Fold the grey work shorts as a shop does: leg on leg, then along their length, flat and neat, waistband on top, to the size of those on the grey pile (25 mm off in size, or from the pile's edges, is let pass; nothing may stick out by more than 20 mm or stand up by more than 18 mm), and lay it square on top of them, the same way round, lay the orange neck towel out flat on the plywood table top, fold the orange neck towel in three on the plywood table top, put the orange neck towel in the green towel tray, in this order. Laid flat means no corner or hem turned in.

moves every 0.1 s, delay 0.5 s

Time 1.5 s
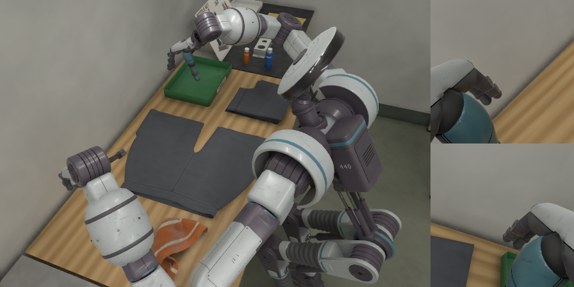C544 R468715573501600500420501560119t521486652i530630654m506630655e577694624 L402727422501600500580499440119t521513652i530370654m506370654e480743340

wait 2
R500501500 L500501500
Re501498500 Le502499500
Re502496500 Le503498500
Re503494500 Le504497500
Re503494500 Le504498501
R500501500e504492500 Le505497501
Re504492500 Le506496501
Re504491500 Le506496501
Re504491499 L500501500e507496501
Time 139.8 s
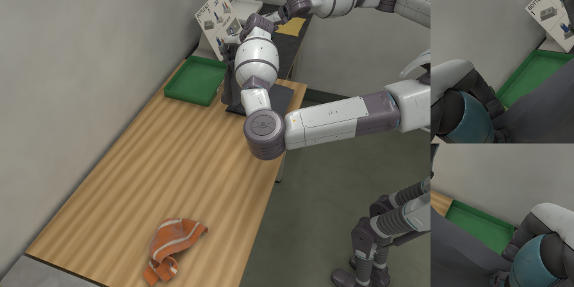C544 R551707614494600504418493557002t524547652i525570654m506568654e685661635 L519707577495600506568508427005t519454652i527428654m506429654e537681440

B516464520
B516465519
Lt506468486 B515467519
B515468518
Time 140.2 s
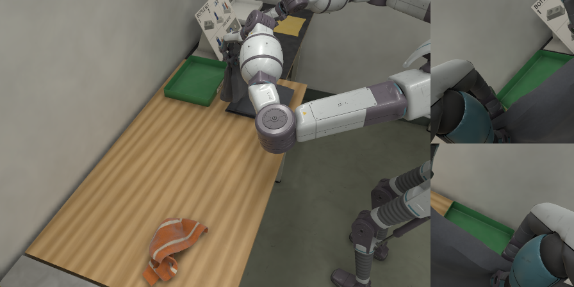C544 R548707621494600504415493551002t524547652i525570654m506568654e681661650 L519707582494600505573508432005t518454652i527428654m505429654e545681447

B514469517
B514470517
B513471516
B513473515
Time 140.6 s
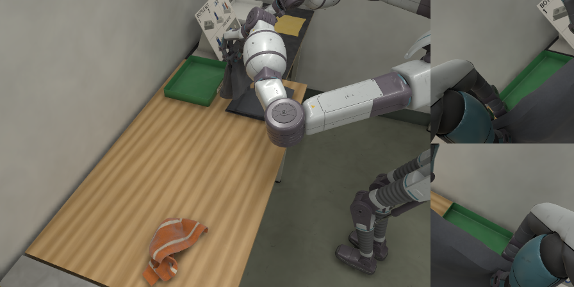C544 R546707627494600503412493547002t524547652i525571654m506568654e677661664 L519707587494600505577508436004t520454652i532429655m505430654e552681454

B512474514
B511475514
B510477513
B510479512
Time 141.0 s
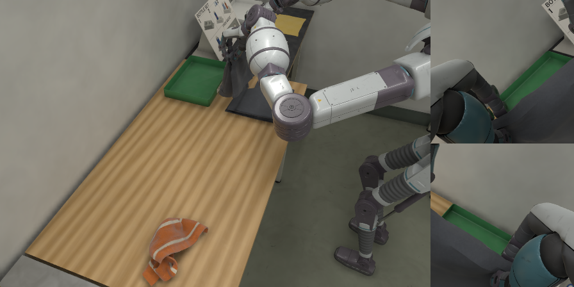C544 R543707633493600503409493542002t524547652i524571654m506568654e671661679 L518707591494600505580508440004t520454652i532429655m505430654e560681461

B509480511
B508481511
B508482510
B507484509
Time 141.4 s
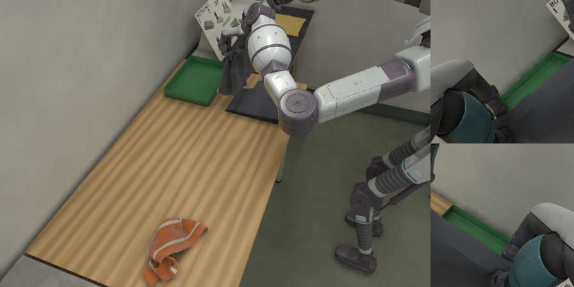C544 R541707638493600503408493538002t524547652i524571654m506568654e667661688 L517707595494600504582508444004t520454652i532429655m505430654e564681466

B506486508
B506488507
B505489506
B504491505
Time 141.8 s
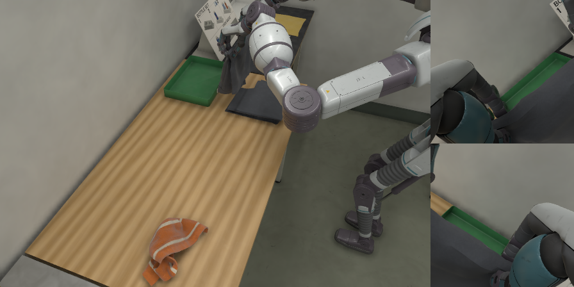C544 R539707640493600503407493535002t524547652i524571654m506568654e664661694 L517707597494600504584508446004t520454652i532429655m505430654e567681469

R500500500 B503493504
B503494503
B502496502
B501498501
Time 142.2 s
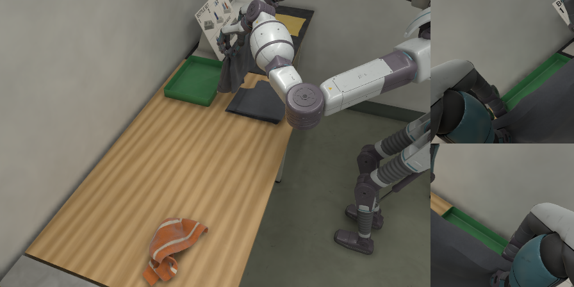C544 R537707643493600502406493533002t524547652i524571654m506568654e661661699 L517707599494600504585508448004t520454652i532429655m505430654e570681473

hold
hold
hold
hold
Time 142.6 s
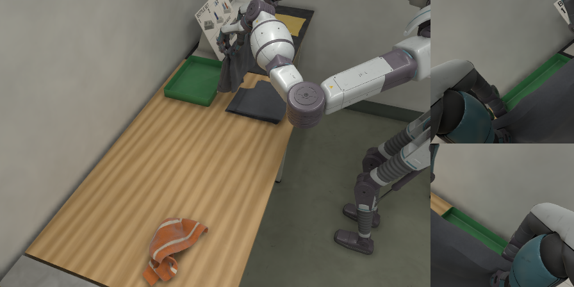C544 R537707644493600502406493532002t524547652i524571654m506568654e660661702 L516707600493600504586508449004t520454652i532429655m505430654e571681475

hold
hold
R500500500 L500500500
hold
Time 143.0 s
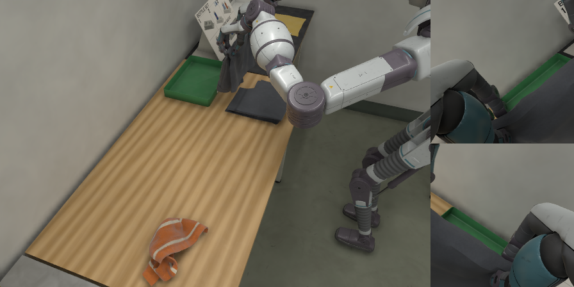C544 R537707644493600502406493532002t524547652i524571654m506568654e660661702 L516707600494600504586508449004t520454652i532429655m505430654e571681475

hold
hold
hold
hold
hold
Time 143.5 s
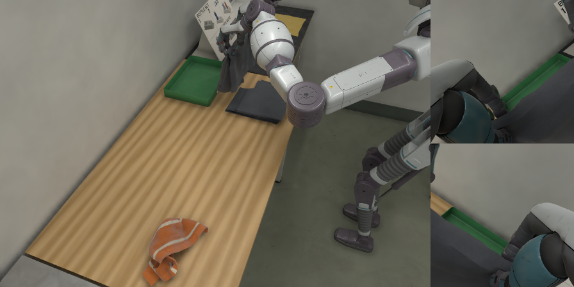C544 R537707644493600502406493532002t524547652i524571654m506568654e659662702 L516707600494600504586508449004t520454652i532429655m505430654e571681475

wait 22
R500500500
R497502502500499500500 L497502501500499500500
R493505504 L494505503
R491508505500499500500 L493507504500499500500
R491509505500499500500 L493508504500499500500
R491509505500498500500 L493508504500498500500
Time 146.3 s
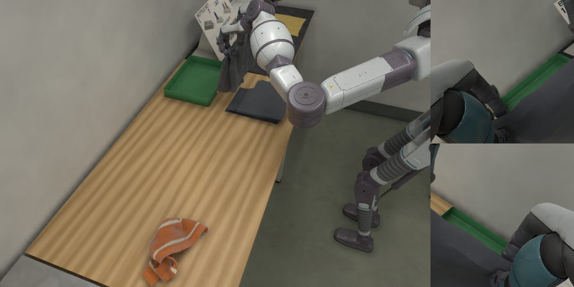C544 R537707644493600502406493532002t524547652i524571654m506568654e659662702 L516707600494600504586508449004t520454652i532429655m505430654e571681475

R492508504 L494508503
R493509504 L495508503
R495509503500499500500 L496509502500499500500
R495511503 L496510502
